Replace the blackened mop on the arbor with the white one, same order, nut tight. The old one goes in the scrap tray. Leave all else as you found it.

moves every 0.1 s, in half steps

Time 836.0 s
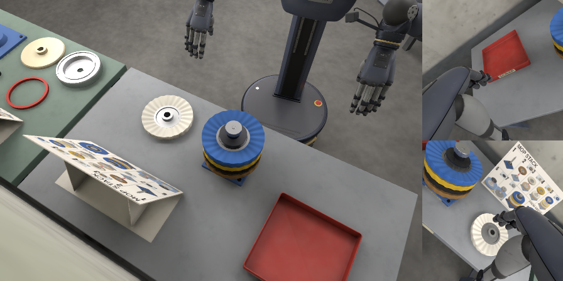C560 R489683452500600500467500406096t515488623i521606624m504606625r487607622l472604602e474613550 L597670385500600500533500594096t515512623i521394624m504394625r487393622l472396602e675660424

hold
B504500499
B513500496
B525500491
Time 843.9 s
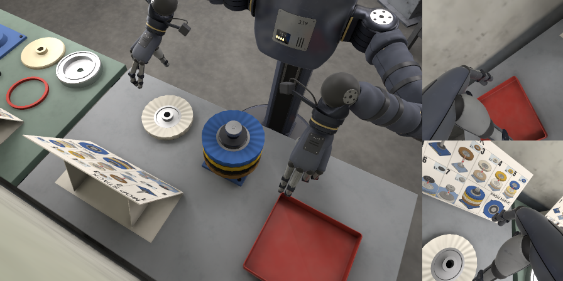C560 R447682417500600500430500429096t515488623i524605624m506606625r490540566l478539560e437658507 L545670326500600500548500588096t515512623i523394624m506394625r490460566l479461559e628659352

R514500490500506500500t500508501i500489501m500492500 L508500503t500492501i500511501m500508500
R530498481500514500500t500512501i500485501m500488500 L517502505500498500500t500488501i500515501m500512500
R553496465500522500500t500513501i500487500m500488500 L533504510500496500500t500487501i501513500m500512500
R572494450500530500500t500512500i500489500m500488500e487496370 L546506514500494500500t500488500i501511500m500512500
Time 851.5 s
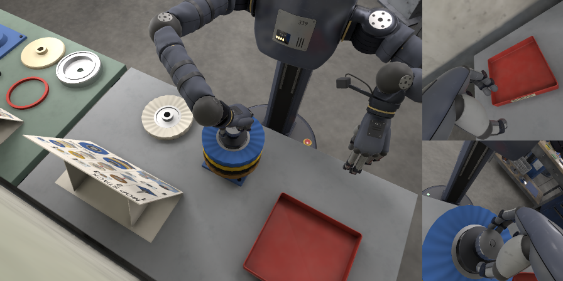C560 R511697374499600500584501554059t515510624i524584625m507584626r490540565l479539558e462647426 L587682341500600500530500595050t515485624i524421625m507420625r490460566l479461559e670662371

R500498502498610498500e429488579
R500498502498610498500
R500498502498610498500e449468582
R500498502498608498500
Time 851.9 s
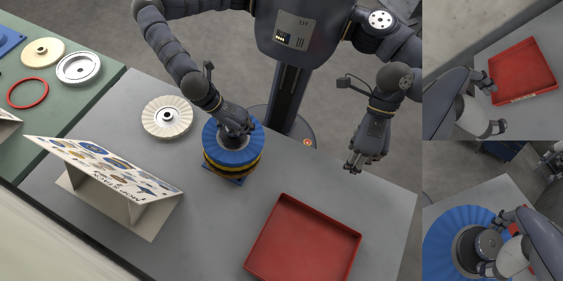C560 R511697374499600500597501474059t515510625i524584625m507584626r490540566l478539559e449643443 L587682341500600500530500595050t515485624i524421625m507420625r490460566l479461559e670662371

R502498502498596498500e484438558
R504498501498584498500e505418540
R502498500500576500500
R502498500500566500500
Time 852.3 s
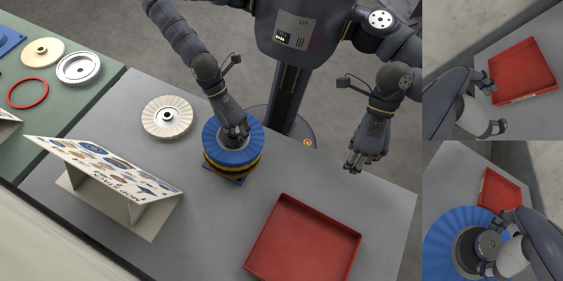C560 R511697374500600500563501422059t515510625i524584625m507584626r490540566l478539559e449626452 L587682341500600500530500595050t515485624i524421625m507420625r490460566l479461559e670662371

R500498500498558500500e550410503
R500500502500554500500
R502500502502554500500e540450493
R502500500502560500500e512494488
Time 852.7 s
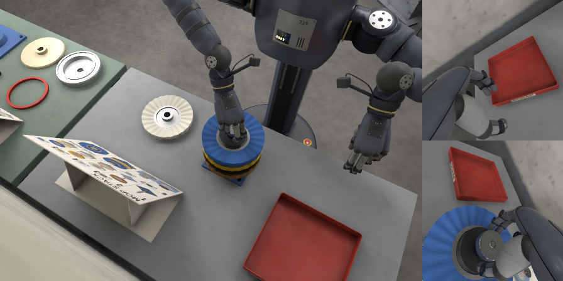C560 R511697375499600501526501403059t515510625i524584625m507584626r490540566l478539559e459610452 L587682341500600500530500595050t515485624i524421625m507420625r490460566l479461559e670662371

R498500498498566500500e495522481
R498500498498570500500e499524469
R500500500500584500500
R502500500500600500500e564480438
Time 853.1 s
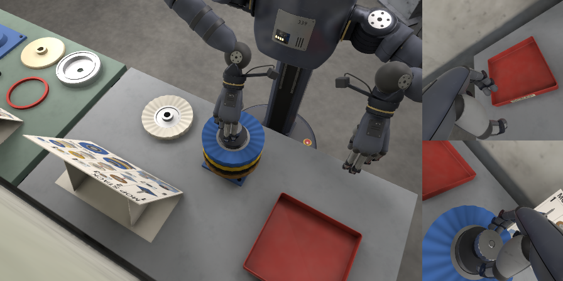C560 R511697374500600500467500406059t515510625i524584625m507584626r490540566l478539559e461613445 L586681341500600500530500595050t515485624i524421625m507420625r490460566l479461559e670662371

R504498499500608500500
R502498498500610500500e567504429
R500502500502610500500
R498502502502608500500
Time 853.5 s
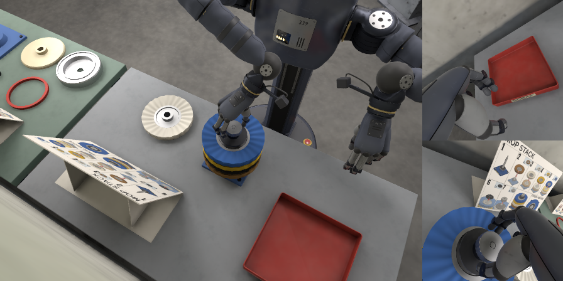C560 R511697374500600499408500461059t515510625i524584625m507584626r490540566l478539559e476613431 L587682341500600500530500595050t515485624i524421625m507420625r490460566l479461559e670662371

R500500502502608500500
R504502503502610500500t500502500i500497500m500497500
R504502501502610498500t500505500i500495500m500495500
R500500500500606498500i500495500m500495500
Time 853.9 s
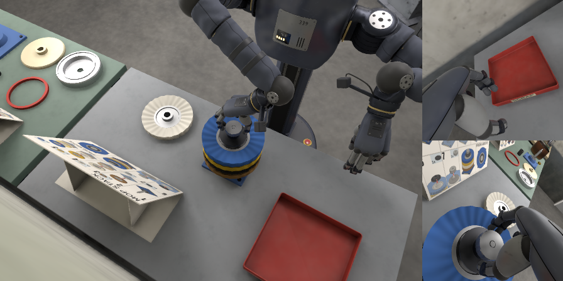C560 R511697374500600499409500542052t515513625i524580625m507580626r490540566l478539559e486619421 L587682341500600500530500595050t515485624i524421625m507420625r490460566l479461559e670662371

R498500500500570500500t500504500i500495500m500495500e504536478
R500502502502526500500t500504500i500495500m500494500
Rt499504500i500495500m500499500
R502500500500500500500t499500500i499499500m500499500
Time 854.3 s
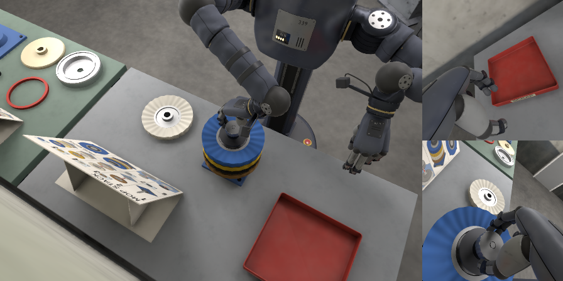C560 R511697374500600500420500561047t516515625i525576626m507578626r490540566l478539559e487624418 L587682341500600500530500595050t515485624i524421625m507420625r490460566l479461559e670662371

R502500500t500511498i499495499m499494498r500500499
R502500500500496500500t501524495i498488498m499487496r500500497l501501498
R502500500500462500500t503534490i498482496m499482494
R500498502500420500500r500500497l501501497
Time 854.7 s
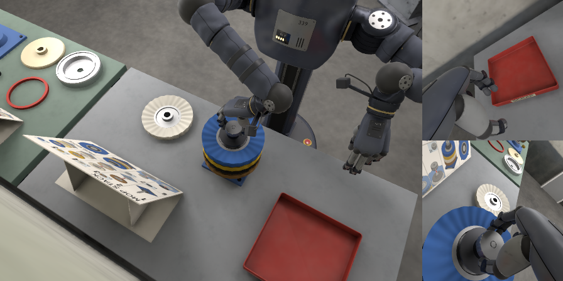C560 R511697374500600500410500543043t516518624i524575625m506576625r490540563l479540557e486623418 L587682341500600500530500595050t515485624i524421625m507420625r490460566l479461559e670662371

R500498502500398498500t502533490i498481495m500481494r500500497e468470533
R500498502500392500500r500500497l500500498
R500498502498390500500t500533490i498481496r500500497l500500498
R500498500500390500500e438484554
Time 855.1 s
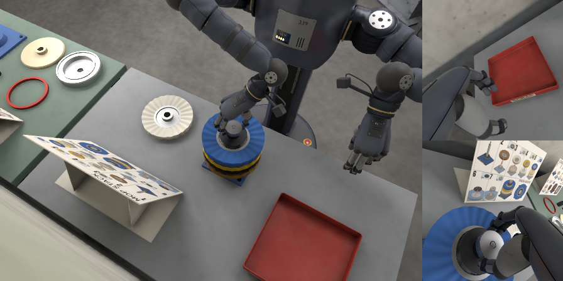C560 R511697374500600500407500463043t517517624i524575625m506576625r490540560l479540554e477618426 L587682341500600500530500595050t515485624i524421625m507420625r490460566l479461559e670662371

R500498500500392500500t500534490i498482496r500501497l500501498
R500498502500392500500e423506568
R500498502500390498500
R500498502500392498500r499501498l500501498e422526575
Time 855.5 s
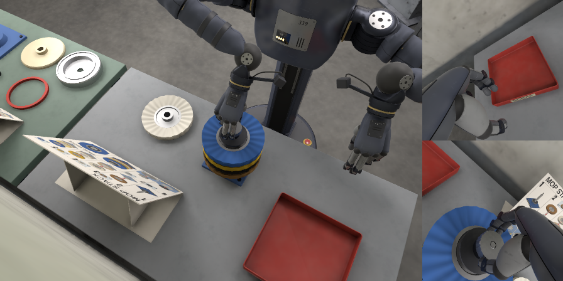C560 R511697374500600501455501411043t516517624i524575625m506576625r490541558l479541553e461619440 L587682341500600500530500595050t515485624i524421625m507420625r490460566l479461559e670662371

R498498502498402500500e439522566
R498498502498416500500e460514552
R498500502500424498500r500502499
R498500502500428498500e475520528
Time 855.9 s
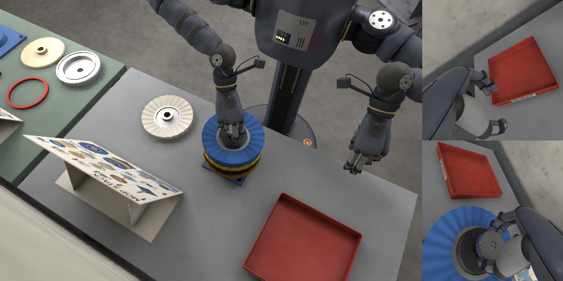C560 R511697374499600501528501404043t516517624i524575625m506576625r490543556l478542551e451623451 L587682341500600500530500595050t515485624i524421625m507420625r490460566l479461559e670662371

R498498500498432498500e475536516
R498498500498434498500e471566505
R498498500500432498500
R498498500500430500500
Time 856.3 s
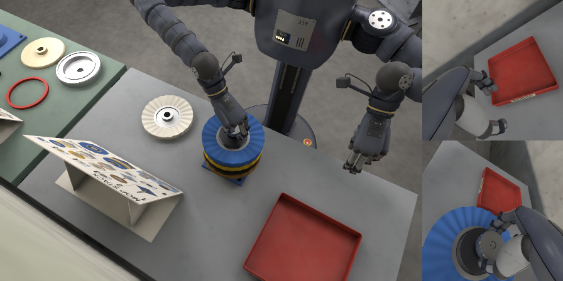C560 R511697374500600500572500430043t516517624i524575625m507576625r490543555l478542551e446634452 L587682341500600500530500595050t515485624i524421625m507420625r490460566l479461559e670662371

R498498500500426500500
R498500500500414500500
R498500498500400500500e525548439
R498498498500394500500
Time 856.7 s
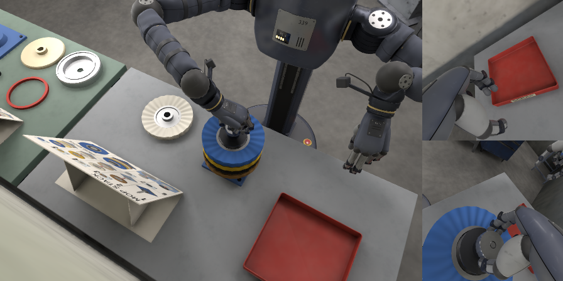C560 R511697375500600499600500492043t516517624i524575625m507576625r490543555l478542551e447647444 L587681341500600500530500595050t515485624i524421625m507420625r490460566l479461559e670662371

R498498498502392500500e555522418
R498500498502390500500
R500500498500390500500t500531492i498484497m499484496e573502420
R500498498500390502500t500514498i499493499m500492499
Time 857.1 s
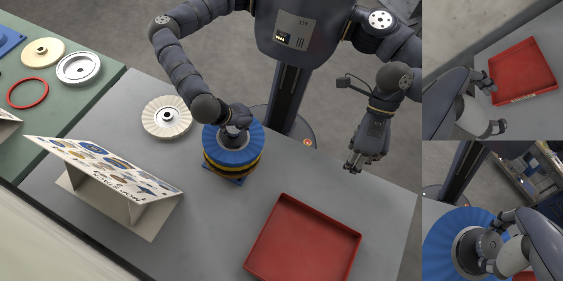C560 R511697375501600499573500568043t516517624i524575625m506576626r490543555l478542551e461651427 L587682341500600500530500595050t515485624i524421625m507420625r490460566l479461559e670662371

R500498498500392502500t500499500i500501500m501500500e576480436
R500500498502424502500t500498500i500502500m500501500e553474463
R500500498502468502500t499498500i500502500m500503500
Rt499497500i500503500m500504500
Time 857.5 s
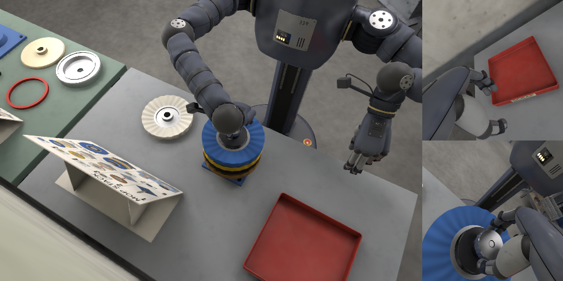C560 R512696374501600500536500593049t516514624i524578626m507579626r490543555l478542551e471647419 L587682341500600500530500595050t515485624i524421625m507420625r490460566l479461559e670662371

R498500502t499492500i500507500m500507500r500499502l500499501
Rt499495500i499506500m500504500r500498506l500499503
Rt499498500i499503500r500498504l500499503
R500500500500502502500r500497504l501498506
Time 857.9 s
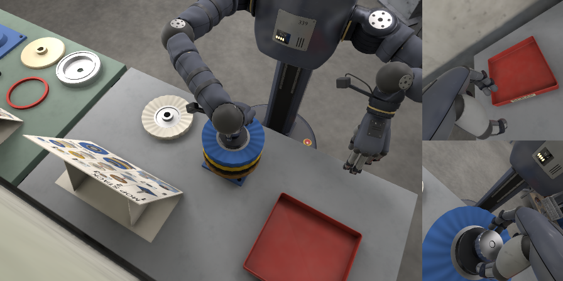C560 R511697374501600500537500593060t515509625i524584626m507584626r490541560l478541554e472647419 L587682341500600500530500595050t515485624i524421625m507420625r490460566l479461559e670662371

R500500500500534502500r500498504
R498500502500578500500t500501500l500500503e451500538
R498500502500602498500r500500502l500500502
R498498502500608500500r500500502e429494569
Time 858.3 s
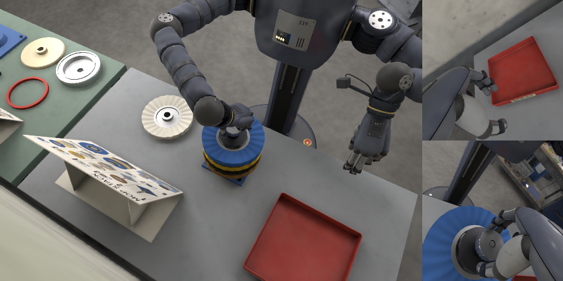C560 R511697374499600500576500565059t515510625i524584626m507584626r490539564l478539558e463648425 L587682341500600500530500595050t515485624i524421625m507420625r490460566l479461559e670662371

R500498502500610500500
R500498500498610498500r500501501e434482584
R500498500498610498500r500501501
R500498502498608500500e462454577
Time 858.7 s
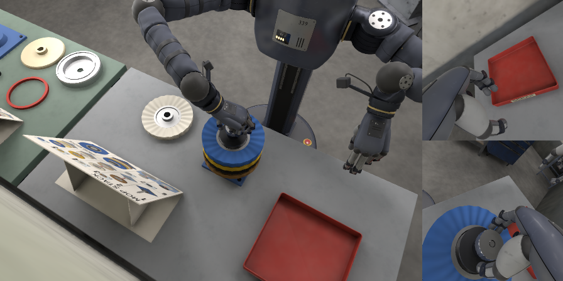C560 R511697374499600501597501477059t515510625i524584626m507584626r490540566l478539559e449643442 L587682341500600500530500595050t515485624i524421625m507420625r490460566l479461559e670662371

R502498502498598498500
R502498500498586498500e500422545
R502498500498576500500
R502498500498566500500e533404518
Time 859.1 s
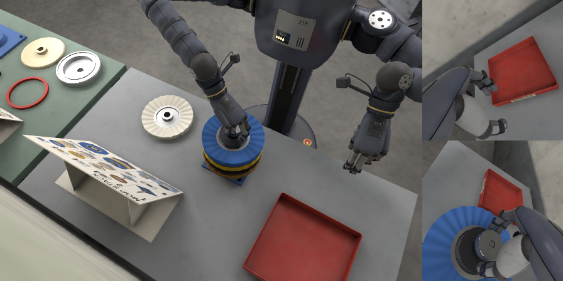C560 R511697374500600500565500424059t515510625i524584626m507584626r490540566l478539559e448627452 L587682341500600500530500595050t515485624i524421625m507420625r490460566l479461559e670662371

R502500500500558500500
R500498500500554500500
R500500502500554500500e545442496
R500500502502560500500e520482491
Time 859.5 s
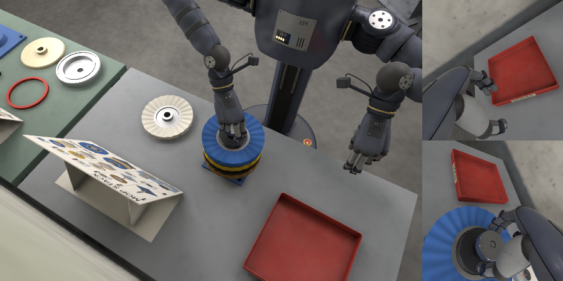C560 R511697375500600501528501404059t515510625i524584626m507584626r490540566l478539559e459610452 L587682341500600500530500595050t515485624i524421625m507420625r490460566l479461559e670662371

R500500500500566500500e499514482
R498500498498570500500e497526471
R498500498500582500500
R502500498500596500500
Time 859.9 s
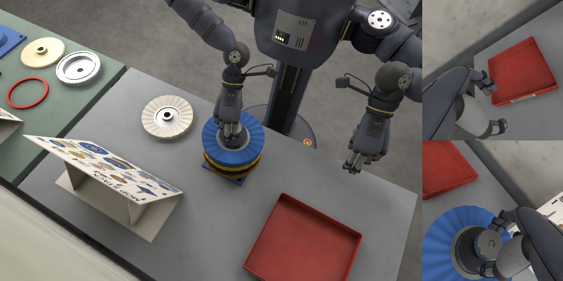C560 R511697374500600500470500404059t515510625i524584626m507584626r490540566l478539559e461613446 L586682341500600500530500595050t515485624i524421625m507420625r490460566l479461559e670662371

R504498499500606500500e577476432
R502500500500610500500e569498429
R500500500502610502500
R500502502502610500500
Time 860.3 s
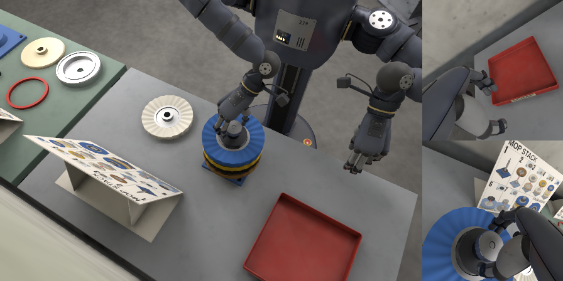C560 R511696374500600499410500457059t515510625i524584626m507584626r490540566l478539559e476612432 L587682341500600500530500595050t515485624i524421625m507420625r490460566l479461559e670662371

R500500500502610500500
R502500500502608500500m500499500
R504500501500608498500t500505500i500496500m500494500
R502502500500608498500e519546463
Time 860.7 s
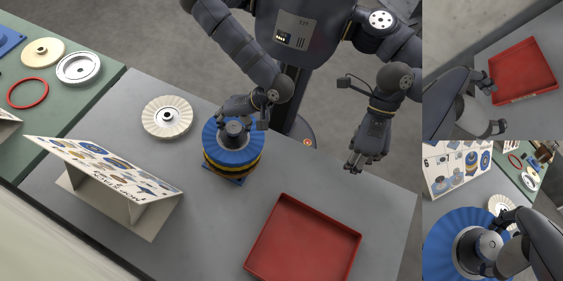C560 R511696374500600499408500538054t515512625i524582626m507580626r490540566l478539559e487617421 L587682341500600500530500595050t515485624i524421625m507420625r490460566l479461559e670662371

R500502502502580500500i500495500m500494500
R498502502502536500500t500504500i500495500m500499500
Rt500504500i500495500m500500499
Rt500499500i500494500
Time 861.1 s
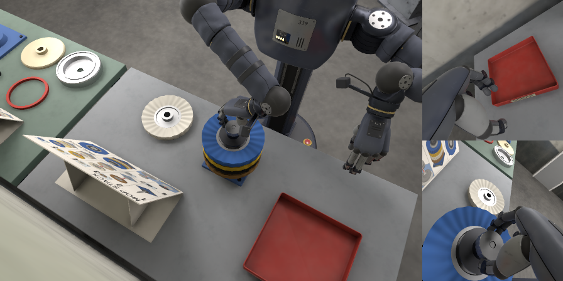C560 R511697374500600500421500561048t515515625i524577626m507578626r490540566l478539559e488622418 L587682341500600500530500595050t515485624i524421625m507420625r490460566l479461559e670662371

Rt500506499i500496499m500495499
R500500500500470500500t501520496i499490498m499489498r500500497l501500498
R500500500500426500500t502532492i498485497m499484496
R500498500500398500500t503534490i498483496m499484495r500500497l501501497
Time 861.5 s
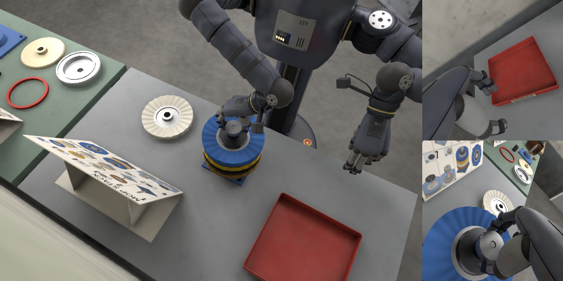C560 R511697374500600500404500528044t515517624i523576625m506576625r490540563l479539557e486620420 L587682341500600500530500595050t515485624i524421625m507420625r490460566l479461559e670662371

R500498500500392498500t503535490i498481496m500483495r500500497
R500498500500392498500r500500497l500500498e449478546
R500498500498392500500t502534490r500500497l500500498
R500498500498392500500r500500497l500500498e431492559
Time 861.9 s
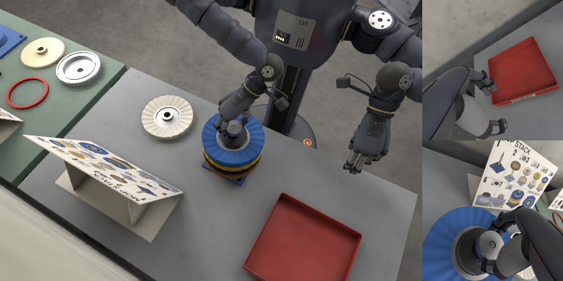C560 R511697374500600500415500448043t515517624i523576625m506575625r490540560l479540554e475616429 L587682341500600500530500595050t515485624i524421625m507420625r490460566l479461559e670662371

R500498500500392500500
R500498502500392500500i499482496r500501498l500501498e420516571
R500498502500392500500
R500498502500402500500e436528566
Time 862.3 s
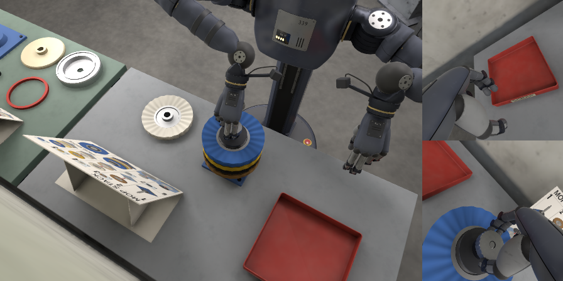C560 R511696374499600500480500402043t515517624i524576625m506575625r490541558l478541552e458619444 L587682341500600500530500595050t515485624i524421625m507420625r490460566l479461559e670662371

R500498502500416498500r499501498l500501498e458514553
R500500500500424498500
R500500502500428498500
R500498500500432498500r500502499
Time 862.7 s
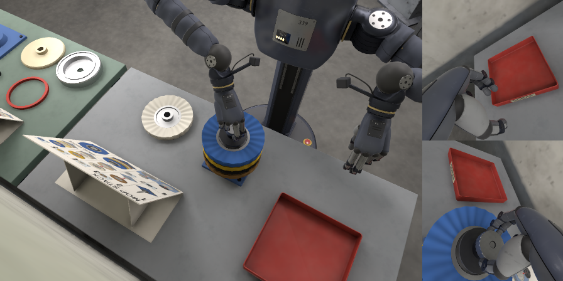C560 R511696374500600500537500407043t515517624i524576625m506575625r490542556l478542551e450624453 L587682341500600500530500595050t515485624i524421625m507420625r490460566l479461559e670662371

R500498500500434500500e473558505
R500498500500434500500
R498498500500428500500
R500498500500426500500
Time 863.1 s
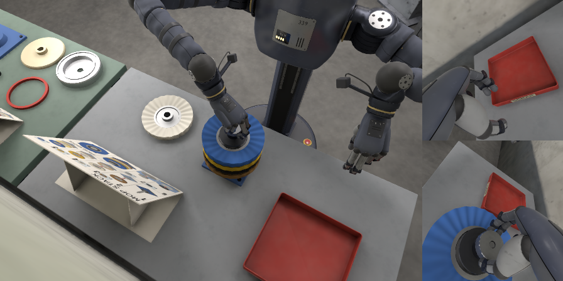C560 R511696374500600500579500438043t515517624i524576625m506575625r490543555l478542551e445637452 L587682341500600500530500595050t515485624i524421625m507420625r490460566l479461559e670662371

R500500500500418500500
R498500500500402500500e523550441
R498498500502392500500
R500498500502390502500e553520420
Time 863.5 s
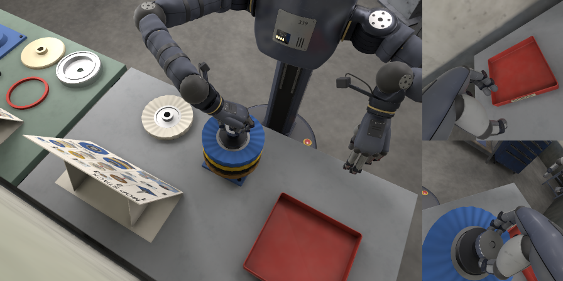C560 R511696374500600500600500498043t515517624i524576625m506575625r490543555l478542551e449649440 L587682341500600500530500595050t515485624i524421625m507420625r490460566l479461559e670662371

R500500500500390502500
R500500500500390502500e571504421
R500498500502390502500t501518497i499490499m500491498
R500498500502390502500t500501500i500500501m500499500e576486436
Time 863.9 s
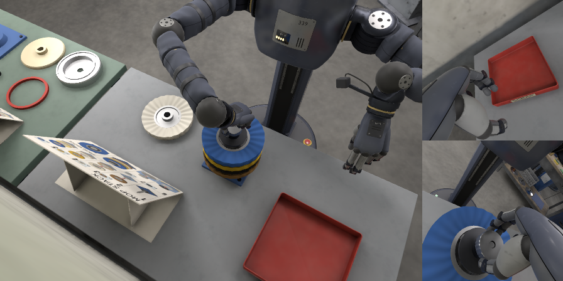C560 R511696374501600500561499579044t516517624i524576626m506576625r490543555l478542551e464651424 L587682341500600500530500595050t515485624i524421625m507420625r490460566l479461559e670662371

R500498500502416502500t500499500i500501500m500501500e558472459
R500500500499460504500t499498500i500502500m500503500
Rt499497499i500503499m500504499
R496500501502498502500t499492500i500507500m500507500r500499502l500499501
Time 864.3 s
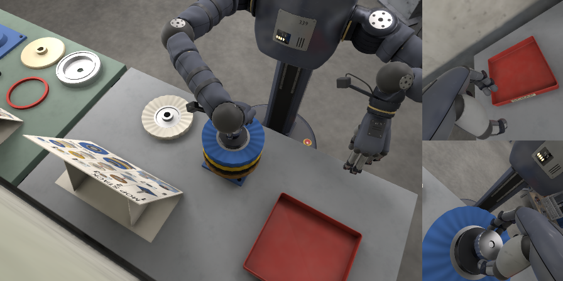C560 R512696374501600500537500593050t515514624i524579626m506579625r490543555l478542551e471647419 L587682341500600500530500595050t515485624i524421625m507420625r490460566l479461559e670662371

Rt500494500i500506500m500505500r500496503l501498505
Rt500497500i499503500r500499505l500499504
R502500500500524502500t500501500r500499504l501498504
R500500500498568502500i500499500r500500506l501499504e458498531
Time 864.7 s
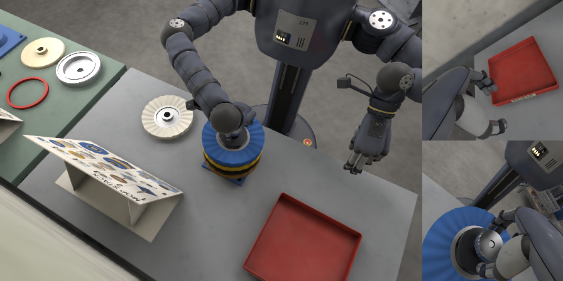C560 R511696374500600500543500590060t515509624i524584626m506584625r490541560l478540555e471647419 L587682341500600500530500595050t515485624i524421625m507420625r490460566l479461559e670662371

R498500502498600500500l501499504
R495500503500610498500r500500504e427494566
R498500502500610498500
R500498500498610500500l500500501e435482582
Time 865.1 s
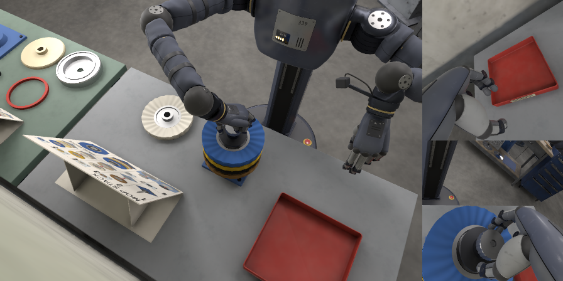C560 R511697374499600500597501523059t515510624i524583626m506584625r490540566l479539559e456646433 L587682341500600500530500595050t515485624i524421625m507420625r490460566l479461559e670662371

R502496500498610500500
R502498502498608498500e457458580
R500498502498600498500
R500498502498588498500e495428550
